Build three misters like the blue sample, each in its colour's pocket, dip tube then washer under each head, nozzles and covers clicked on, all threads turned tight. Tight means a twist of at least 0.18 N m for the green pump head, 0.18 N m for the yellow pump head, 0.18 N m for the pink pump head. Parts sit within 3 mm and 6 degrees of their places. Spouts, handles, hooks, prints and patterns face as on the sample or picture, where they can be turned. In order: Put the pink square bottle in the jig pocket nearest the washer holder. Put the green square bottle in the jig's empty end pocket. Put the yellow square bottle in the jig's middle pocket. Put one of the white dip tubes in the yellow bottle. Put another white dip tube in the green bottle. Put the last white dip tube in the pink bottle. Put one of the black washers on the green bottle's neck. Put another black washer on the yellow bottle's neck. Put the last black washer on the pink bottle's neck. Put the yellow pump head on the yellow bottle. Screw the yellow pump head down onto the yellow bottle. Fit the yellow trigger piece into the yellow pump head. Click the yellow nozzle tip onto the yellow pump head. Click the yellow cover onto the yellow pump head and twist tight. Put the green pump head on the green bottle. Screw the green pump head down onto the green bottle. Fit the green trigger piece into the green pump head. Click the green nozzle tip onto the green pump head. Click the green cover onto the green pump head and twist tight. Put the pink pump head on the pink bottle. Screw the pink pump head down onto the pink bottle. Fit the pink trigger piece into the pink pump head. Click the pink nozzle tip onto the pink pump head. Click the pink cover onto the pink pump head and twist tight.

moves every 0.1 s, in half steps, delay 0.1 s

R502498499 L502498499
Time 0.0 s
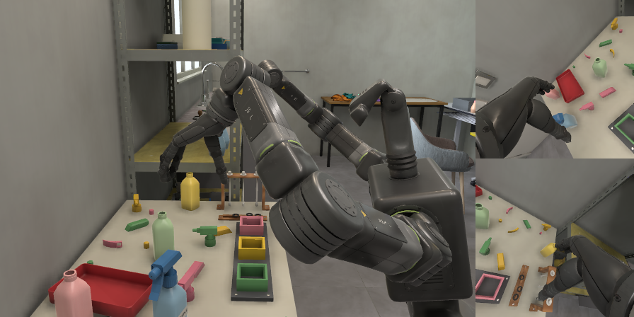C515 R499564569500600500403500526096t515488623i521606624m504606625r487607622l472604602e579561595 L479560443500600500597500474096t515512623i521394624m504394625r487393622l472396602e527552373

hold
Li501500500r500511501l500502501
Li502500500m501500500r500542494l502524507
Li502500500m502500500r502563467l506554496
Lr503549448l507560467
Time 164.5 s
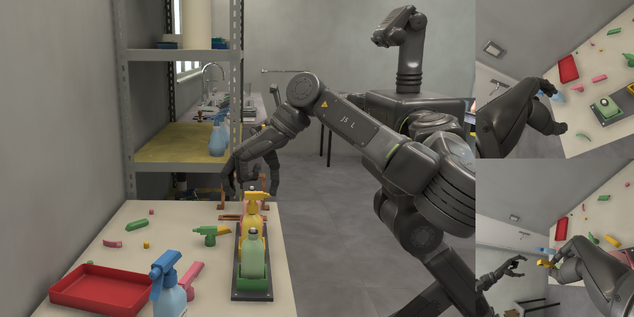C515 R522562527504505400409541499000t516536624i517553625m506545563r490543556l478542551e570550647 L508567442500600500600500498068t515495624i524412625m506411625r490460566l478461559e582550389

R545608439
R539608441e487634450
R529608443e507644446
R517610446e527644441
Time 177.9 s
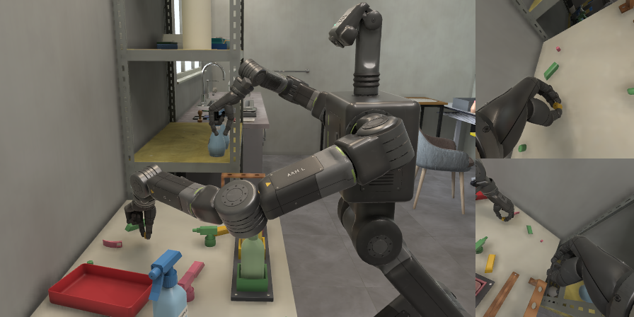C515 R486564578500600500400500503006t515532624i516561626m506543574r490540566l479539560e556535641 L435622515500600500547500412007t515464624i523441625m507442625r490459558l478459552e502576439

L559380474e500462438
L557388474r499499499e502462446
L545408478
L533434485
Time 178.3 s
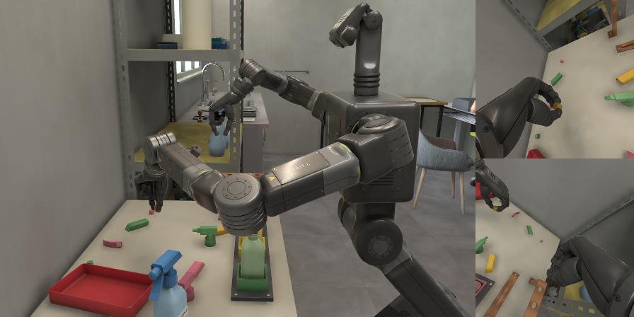C515 R486564578500600500400500503006t515532624i516561626m506543574r490540566l479539560e556534641 L446600511499600500547500412007t515464624i523441625m507442625r490458556l478458551e502568428

L520464491
hold
hold
hold
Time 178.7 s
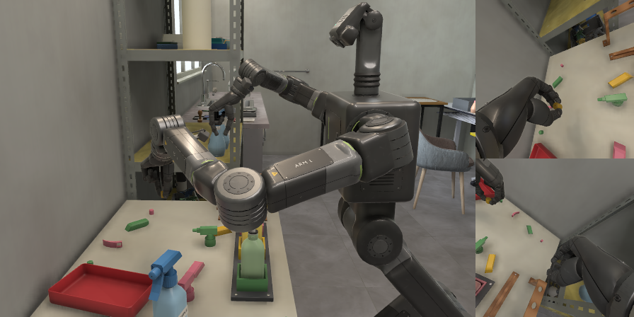C515 R486564579500600500400500503006t515532624i516561626m506543574r490540566l479539560e556534641 L449593509500600500547500412007t515464624i523441625m507442625r490458556l478458551e502567427

hold
hold
B495505500
B487514501
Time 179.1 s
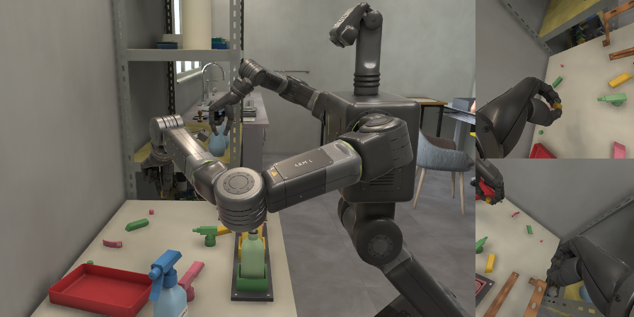C515 R486565578500600500400500503006t515532624i516561626m506543574r490540566l479539560e556534640 L449594509500600499547499412007t515464624i523441625m507442625r490458556l478458551e503567427

B478524501
B470533501
B463540501
B457545502
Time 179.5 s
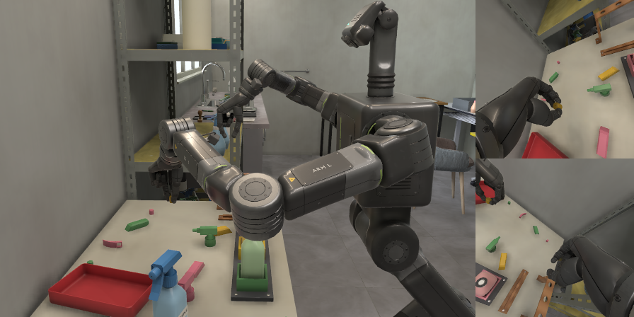C515 R498564564500600500400500503006t515532624i516561626m506543574r490540566l479539560e567534627 L461593495500600500547500412007t515464624i523441625m507442625r490458556l478458551e514567412

B456547502
B455548502
B458545502
B462540502
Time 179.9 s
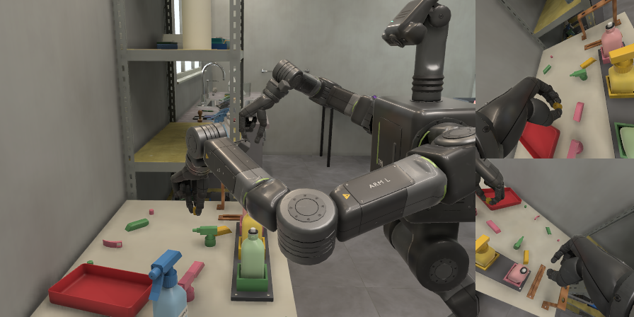C515 R516564543500600500400500502006t515532624i516561626m506543574r490540566l479539560e584534607 L479593474500600500548500412007t515464624i523441625m507442625r490458556l478458551e532567393

B469533502
B476526501
L496500502500500500500t501483494i499509497m499510495r500499499 B485516501
hold
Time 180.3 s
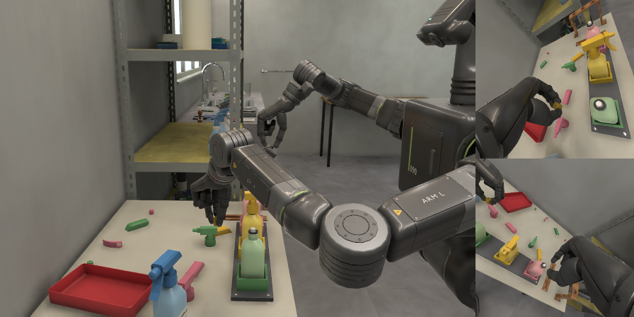C515 R526564531500600500400500502006t515532624i516561626m506543574r490540566l479539560e594534595 L490593462500600500548500412007t515464624i524441625m506442625r490458556l478458551e543567381

hold
L496502506
hold
hold
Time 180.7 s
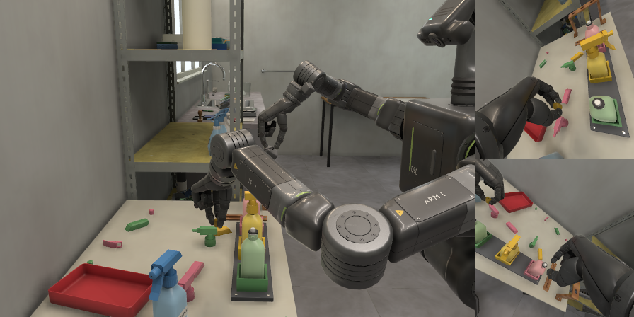C515 R525565533500600500400500502006t515532624i516561626m506543574r490540566l479539560e594535595 L488594463500600500548500412007t515464624i524442625m506442625r490457556l478458551e543567381

L506496494
hold
hold
hold
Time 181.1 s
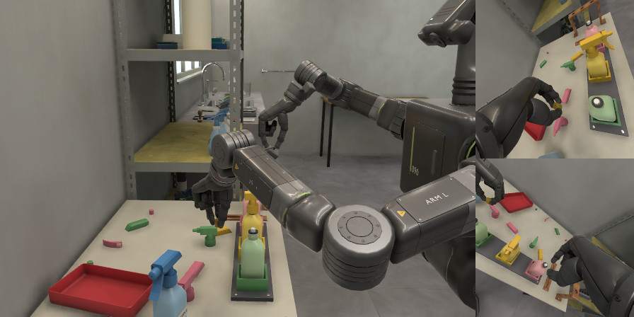C515 R525564532500600500400500502006t515532624i516561626m506543574r490540566l479539560e594534595 L489594462500600500548500412007t515464624i524442625m506442625r490457556l478458551e543567381

hold
hold
Ri499501500
Rt500494501i500508501m500500505
Rt500481503i501522503m499505523
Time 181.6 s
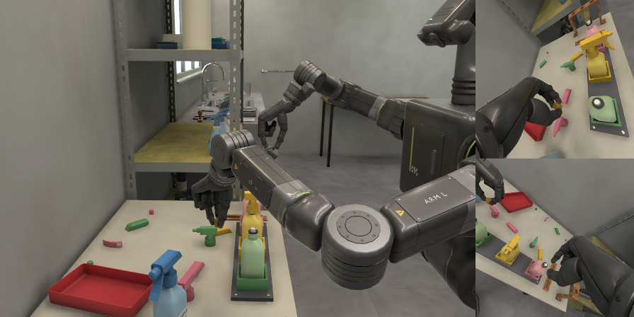C515 R525564532500600500400500502006t515532624i515562626m506543575r490540566l479539560e594534595 L489594462500600500548500412007t515464624i524442625m506442625r490457556l478458551e543567381

Rt500467501i504534501m498528543
Rt500465498i507533497m497557542
Rt500475496i506521496m500554524
Ri504510497m503531504
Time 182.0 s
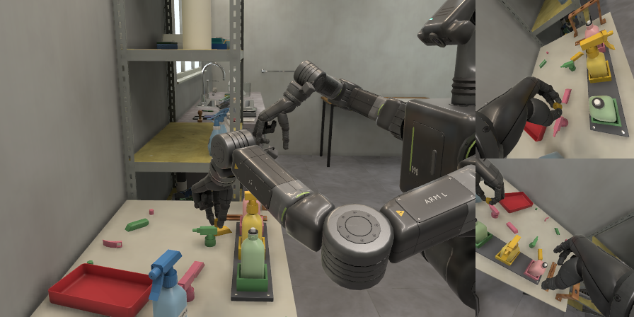C515 R525564532500600500400500502082t515496625i521600626m503585625r490540566l479539560e594534595 L489594462500600500548500412007t515464624i524442625m506442625r490457556l478458551e543567381

Rm503512499
hold
Rt500503501i501497500m500495500 L506498502500500502500
Rt500504501i501496500m500495500 L524498515494504510500
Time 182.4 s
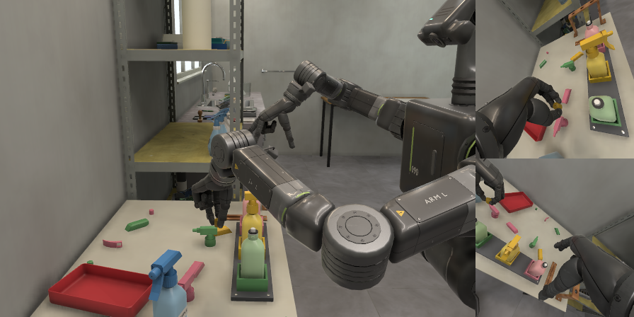C515 R525564532500600500400500502096t515488623i523603625m506605625r490540566l479539560e594534595 L489594462500600500548500412007t515464624i524442625m506442625r490457556l478458551e543567381

R498500496500496500500i500498500m500495500 L547498535488508522500
R482508486500484500500t500506500m500495500 L579496556479516544500
R459520473500466500500t500506500i500503498m500495500 L604498572471524565500
R433530459500440500500t500506500i501504498m500495500 L614502576468528579500
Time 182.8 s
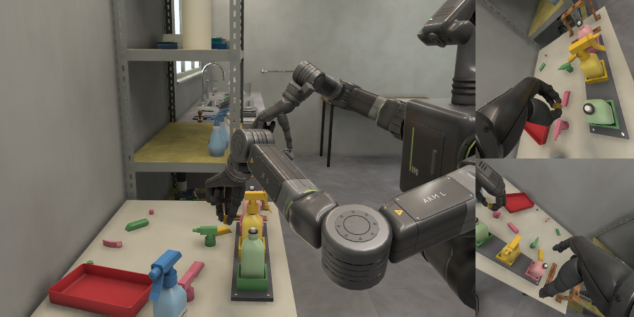C515 R523566530500600500400500495086t515495624i523595627m506597625r490540566l479539560e591535594 L499593470479597490541500409007t515464624i524442625m506442625r490457556l478458551e543567382

R417534452500416500500t500506500i501509497m500495500 L614504576468530587500
R413534452500402502500t500506500m500495500 L608506570472530593500
R419534452500400502500t500506500m500495500 L599506566478530593500
R427538446498398502500t500506500m500495500e417520450 L600508570484530590500
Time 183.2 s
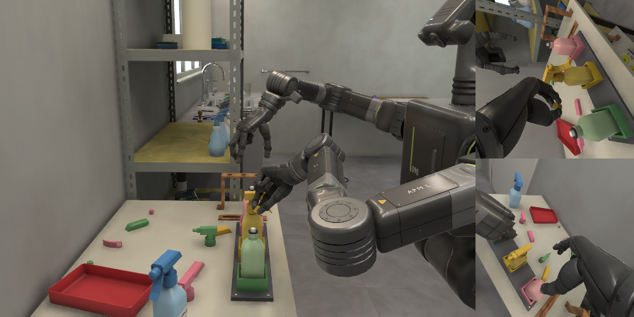C515 R507573522501600501419501442077t515503624i524599626m506591625r490540566l479539560e578538588 L519594485425564482522499402007t515464624i524442625m506442625r490457556l478458551e540569396

R441544439498398502500t500506500m500495500 L594506572490530586500
R467556433498402504500t500505500i500504499m500495500 L570504570494526574500
R495568432498408502500t500505500m500495500 L537504559497518556500
R517562448500430502500t500504500m500495500 L497500538499512538500e507520526
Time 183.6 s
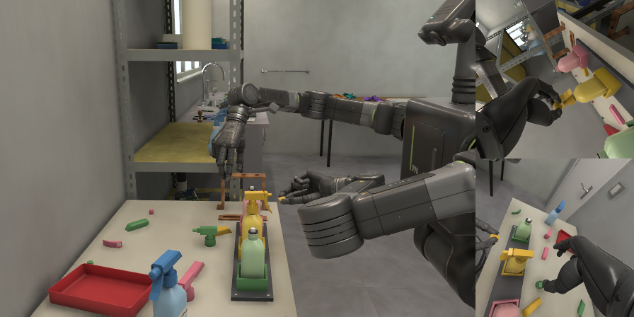C515 R497581512501600500466501406069t515509624i524601626m506585625r490540566l479539560e565543578 L533594498402520495505499400007t515464624i524442625m506442625r490457556l478458551e541572410

R525550467500452502500t500504500m500495500e479526476 L476500519501508524500e502514496
R520528486500476502500t500504500m500495500e494510494 L478500504500504512500e500506488
R510508494500490502500m500495500 L492496500
Rt500503500m500495500
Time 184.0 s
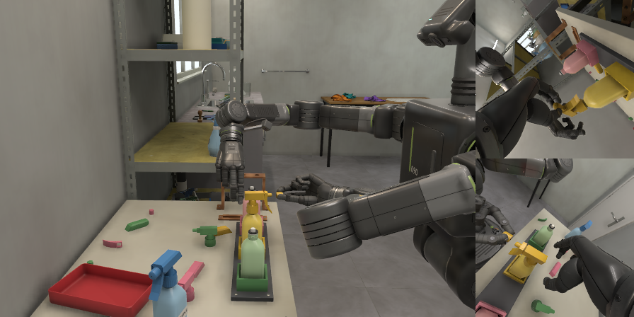C515 R500592504500600500503500400062t515514624i524604625m506578625r490540566l479539560e559548572 L530593504400500501499500400007t515464624i524442625m506442625r490457556l478458551e542575413

Rt500503500m500495500
Rm500495500
Rt500502500m500495500
Rt500502500m500495500
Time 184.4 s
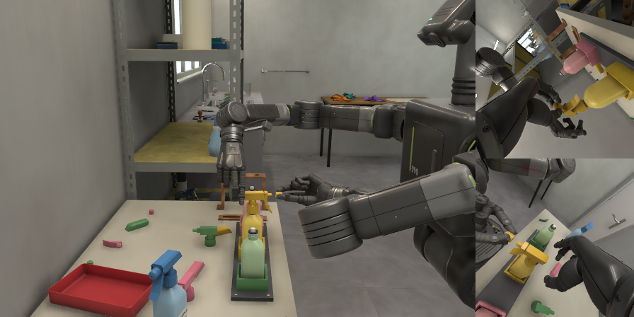C515 R500592504500600500504500400055t515517624i524604625m506571625r490540566l479539560e559548572 L530593504400500501499499400007t515464624i524442625m506442625r490457556l478458551e542574413

Rt500502500m500495500 L502498496
Rt500502500m500495500
Rt500502500m500495500
Rt500502500m500495500
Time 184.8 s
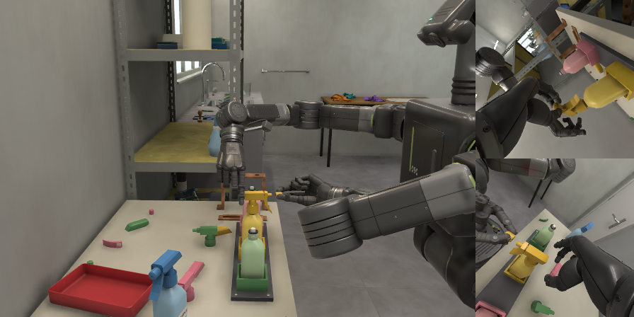C515 R500592504500600500504500400050t515519624i524604625m506565625r490540566l479539560e559548572 L530593504400500501499500400007t515464624i524442625m506442625r490457556l478458551e542574413

Rt500502500m500495500
Rt500502500m500495500
Rt500502500m500495500
Rt500503500m500495500
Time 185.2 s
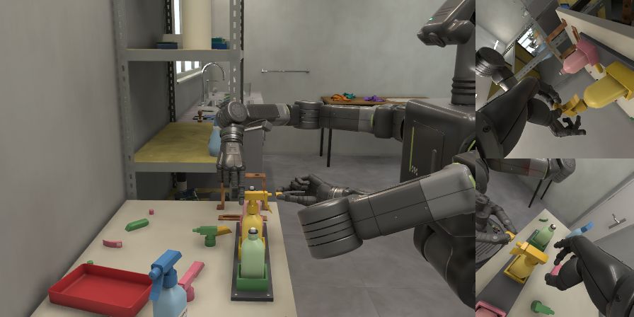C515 R500592504500600500504500400044t515522624i524604625m506559625r490540566l479539560e559548572 L530593504400500501499499400007t515464624i524442625m506442625r490457556l478458551e542574413

Rm500495500
Rt500503500m500495500
Rt500503500m500496500
hold
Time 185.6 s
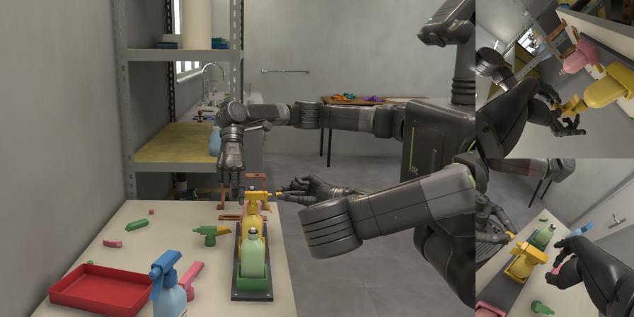C515 R500592504500600500503500400038t515525624i524604625m506552625r490540566l479539560e559548572 L530593504400500501499499400007t515464624i524442625m506442625r490457556l478458551e542574413

Rt500503500
Rt500503500
Rt500503500
Rt499503500
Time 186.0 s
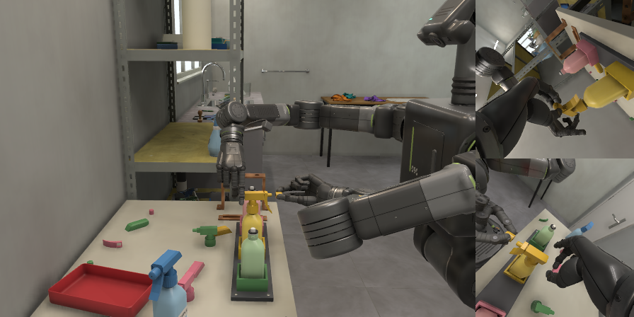C515 R500592504500600500503500400033t516529624i524604625m506551625r490540566l479539560e559548572 L530593504400500501499499400007t515464624i524442625m506442625r490457556l478458551e542574413

Rt499503500
Rt500503500
Rt500503500
R504498498t500503500 L498498498t503478491i497512496m499513493
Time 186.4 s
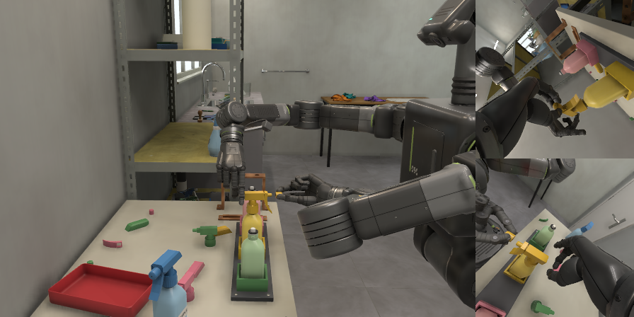C515 R500592504500600500503500400030t515532624i524604625m506551625r490540566l479539560e559548572 L530593504400500501499499400007t515464624i524442625m506442625r490457556l478458551e542574413

Rt500503500 L494498500500498502500t503477491
R506498498500498500500t500503500 L490498500t503476490i497513495m499513493
Rt500503500 L490498500500498500500
R506498498t500503500 L490498498
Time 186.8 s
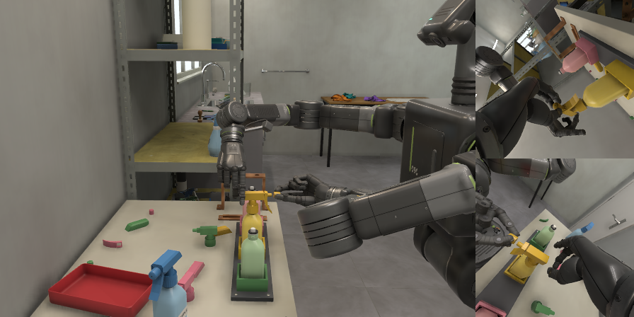C515 R501592504500600500504500400026t515536624i524604625m506551625r490540566l479539560e559548572 L528593504400500500500499400006t516463624i524442625m504443624r490457556l478458551e542574413

Rt500503500 L490498498
R506498498t500503500 L490498498
R506498498t500503500 L488498498
R506498498t500503500 L488498496
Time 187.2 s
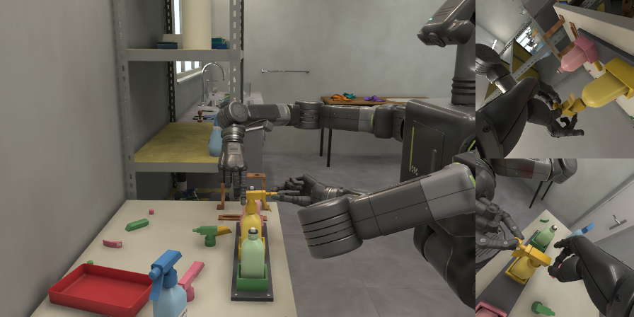C515 R502592504500600500504500400023t515540624i524604625m506551625r490540566l479539560e559548573 L526593504400500499501499400006t516463624i524442625m504444624r490457556l478458551e541574412

R506498500t500503500 L488498496
R508498498t501503499i500498501m500498499 L488498496
R508498498500498498500t503512495i500493502m500494497r500501498l500501498 L486498496
R508498498t505521491i499488503m499489494r500500497l501500497 L486498496t501476490
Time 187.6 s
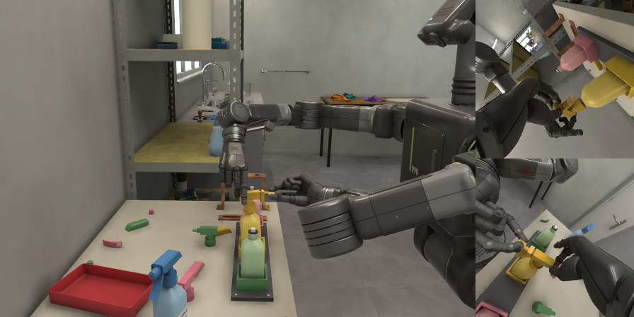C515 R502592505500600500505500400020t511541624i524601626m506551625r490540565l478539559e560549573 L524593504400500500500499400005t516463624i524442625m504444623r490457556l478458551e541574411

Rt507526488i499487503m498487493r500500497l501501497
Rr500500497l501501497 L490500494
Rt507519491i500498500m497490494r500500497
Rt507523488i499497500m496486492r500500497l500500498 Lt500476490m501510495
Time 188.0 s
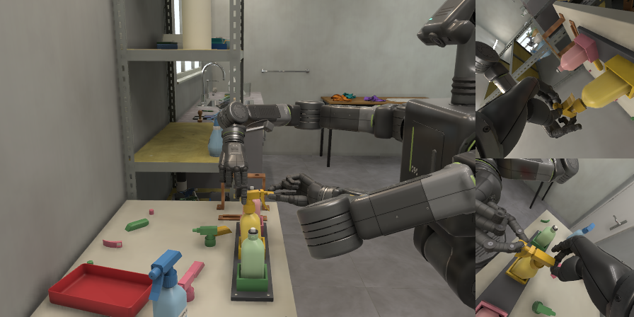C515 R502592505500600500505500400012t511543623i524589629m508552626r490540561l479540555e559549573 L524593504400500500500500400005t516464624i524442625m504444623r490457556l478458551e541573411

R508496496t507523489m497487492r500500497l500500498 L492500494
R500496496l500500498 L500500494
R496496496m498486492r500501497l500501498 L506500494
R496496496500500500500t503495502i500514497m498498499r500500503l500499502
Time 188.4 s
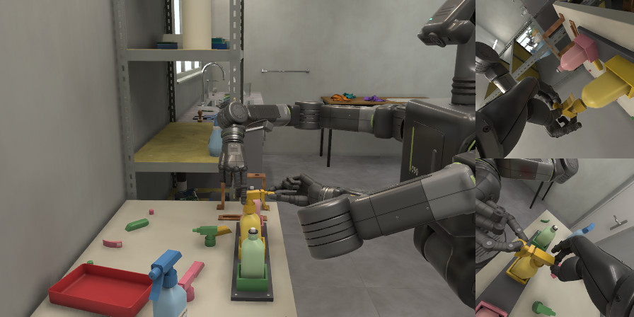C515 R501593505501600500505500400009t514545622i524587628m509552626r490541558l479540553e559549572 L525593504400500500500499400006t515463624i524442625m505444624r490457556l478458551e541574411

Rt501498502i500510497r500500508l500499507
L502498498
Ri500499499
Ri500497500
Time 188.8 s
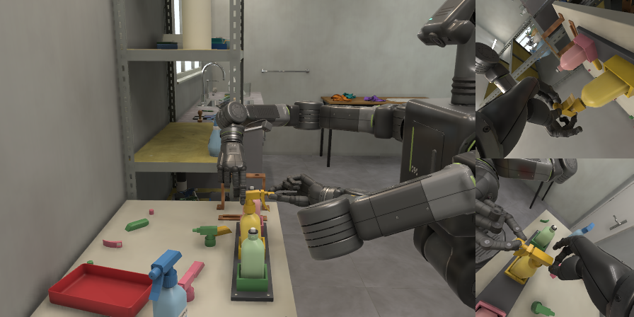C515 R501592504500600500505500400017t514542625i524595626m507552626r490541566l479539559e559549572 L525593504400500499501499400006t515463624i524442625m505443624r490457556l478458551e541574411

Ri500496500
Ri500496500
Ri500496500
Ri500496500
Rt501500500i500496500 Lt501477490i497514494
Ri500496500
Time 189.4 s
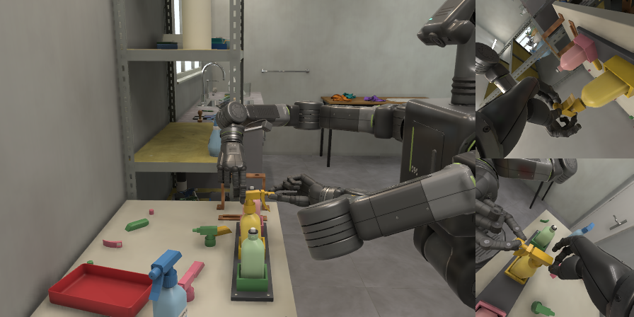C515 R501592504500600500505500400014t515542625i524589626m507552626r490541566l479539560e559549572 L525593504400500499501499400006t515463624i524442625m505443624r490457556l478458551e541574411

Ri500496500
Ri500496500
Ri500496500
Ri500495500
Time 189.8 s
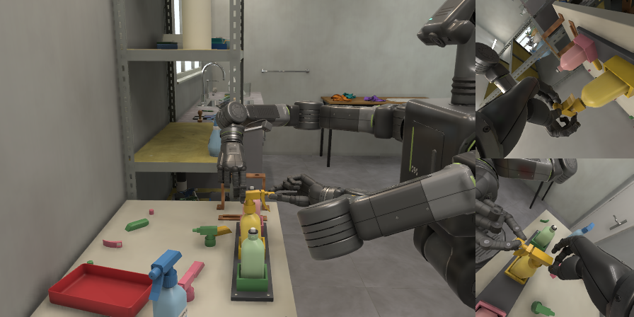C515 R501592504500600500505500400011t515541625i524583626m507552626r490541566l479539560e559549572 L525593504400500499501499400006t514463624i523442625m505443624r490457556l478458551e541574411

Ri500495500
Ri500495500
Ri500495500
Ri500495500
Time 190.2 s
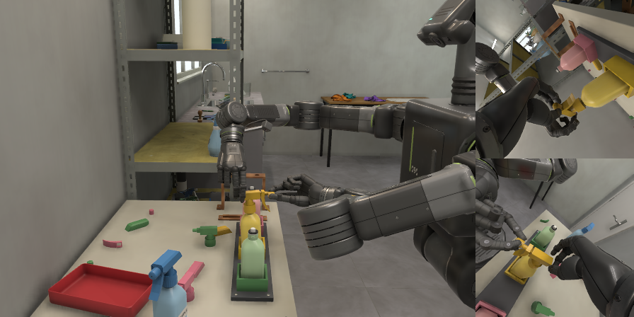C515 R501592504500600500505500400008t515541625i524577626m507552626r490541566l479539560e559549572 L525593504400500499501499400006t514463624i523442625m505443624r490457556l478458551e541574411

Ri500495500
Ri500494500
Ri500494500
Ri500494500 L506498498
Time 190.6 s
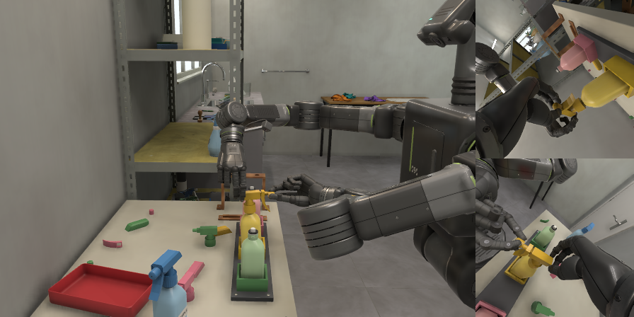C515 R501592504500600500505500400005t515541625i524570626m507552626r490541566l479539560e559549572 L525593504400500499501499400006t514463624i523442625m505443624r490457556l478458551e541574411

Ri500494500 L516498500
Ri500494500 L524498499
Ri500494500 L528498499
Ri500494500 L522498500
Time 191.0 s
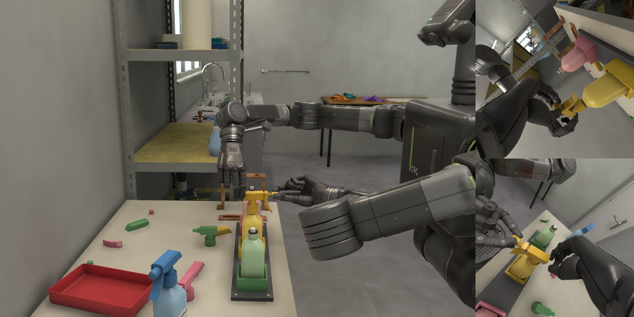C515 R501592504500600500505500400001t515541625i524562626m507552626r490541566l479539560e559549572 L528593504400500499501499400006t514463624i523442625m505443624r490457556l478458551e542575412

Ri500494500 L514498500
Ri500494500 L506496500
Ri500493500
R502498498t500503499i500495499m499498499
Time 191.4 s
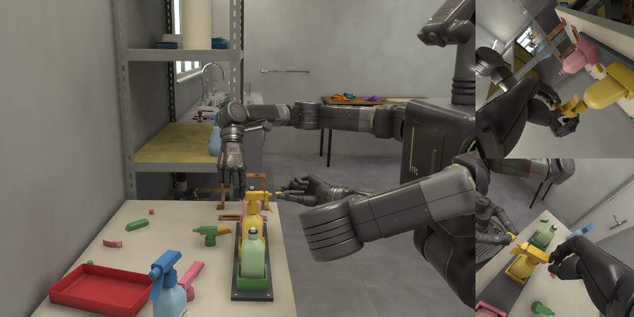C515 R501592504500600500505500400000t515541625i524555626m507552626r490541566l479539560e559549572 L530593504400500499501499400006t514463624i523442625m505443624r490457556l478458551e542576413

Rt501514495i498494497m499493497r500500499l500500499 L502498498
Rt502523490i497491495m499489494r500500497l501500497
Rt501515494i498495497m499492496
R502498498500498500500t500504499i500499500m499497499r500500497l501501497 L498498500500494498500
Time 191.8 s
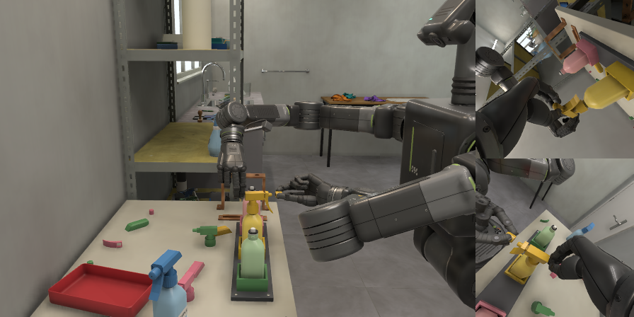C515 R501592504500600500505500400000t516545624i523552625m507550625r491541563l479539557e559549572 L530593504400500499501499400006t514463624i523442625m505443624r490457556l478458551e542576413

R504496496500494500500t500502499i501500500m499498499r499500497l500500498 L492498504500490496500
R504496494500494500500l500500498 L490496504502490494500e510520512
R504496494500494500500i500499500r500501498l500501498 L490498500502494496500e508520500
Rm499498499r500501499l500501499 L490498496e506516494
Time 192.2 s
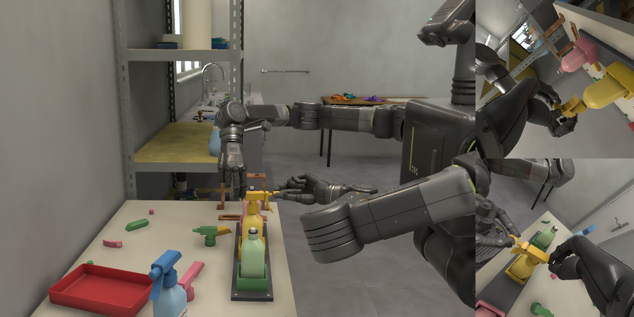C515 R501592504501600500509500400000t516544624i524554625m506551625r490541560l479540554e558549571 L528593505400503494506500400006t514463624i523442625m505443624r490457556l478458551e544579415

R504496496502496500500 L490498496e502508492
R506498498t500503499i499499499 L490498496
R508498498l500499501 L488498496t504477490i497514494
R508498500i499499499 L486498496
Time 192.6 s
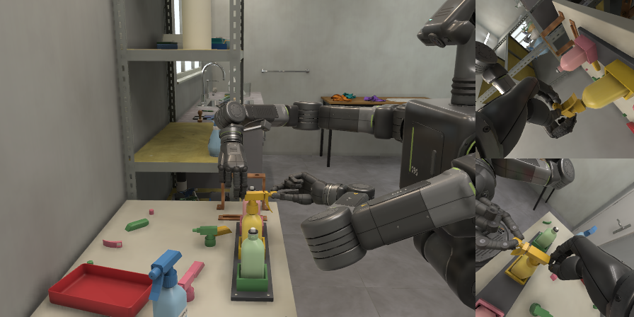C515 R501592504500600500510500401000t516544624i523553625m505551625r490541560l478541554e558549571 L526593505400503494506500400006t514463624i523442625m505443624r490457556l478458551e544580414

R508498500r500500501 L484498494
R510500500 L482498492
L480498492
R510500500m501498499 L482498492
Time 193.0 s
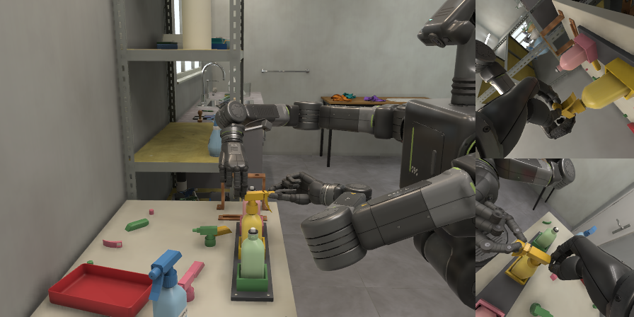C515 R502592504500600500510500400000t515544624i522554625m505551625r490541561l478540555e558549571 L525593505400503495505500400006t514463624i523442625m505443624r490457556l478458551e544580413

Ri501498500
hold
R502498498 L502498496500498500500
R502500498
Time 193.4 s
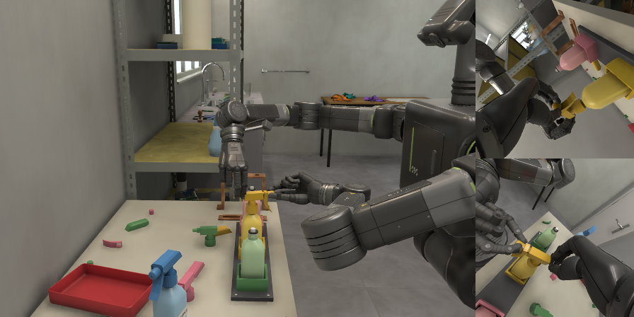C515 R502592504500600500510500400000t516544624i523554625m506551625r490541561l478540555e558549571 L525593505400503495505500400006t514463623i523442625m505443624r490457556l478458551e544580413

hold
R504498498500500500500m499498499
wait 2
R504502500500498498500 L500498494500498502500t501486495i499509496m501507497
R502504500 Lt500498500i500502500m500501500
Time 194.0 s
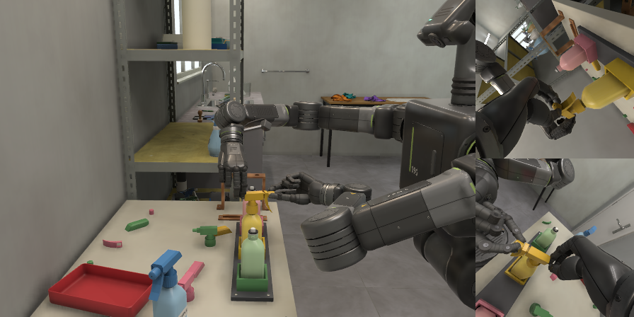C515 R501592504500600500510500400000t516544624i523553625m505551625r490541561l478540555e558549571 L525593505400503494506500400006t514463623i523442625m505443624r490457556l478458551e544580413

Lt500501500i500499500m500499500
L500498496t500501500i499499500m499498500
L502498498t500501500i499498500m500498500
L508498498t500502500i499498500m500498500
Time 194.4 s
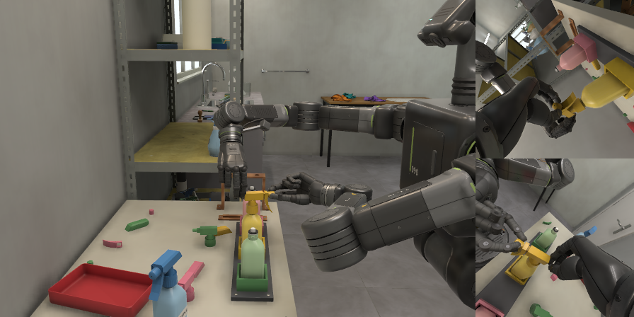C515 R501592504501600500511500401000t516544624i524553625m505551625r490541561l478540555e557549570 L525593505400503494506500400010t514465624i523440625m504441624r490457556l478458551e544580413

L518496500t500506500i500495500m501494500r500502502l500501502
L530496499t501506500i501494500m501493500r500501504l500501503
Rm501498499 L530496499i501496500m501496501r500503505l501503504
L524498499i501499500r500501506l501501505e510518508
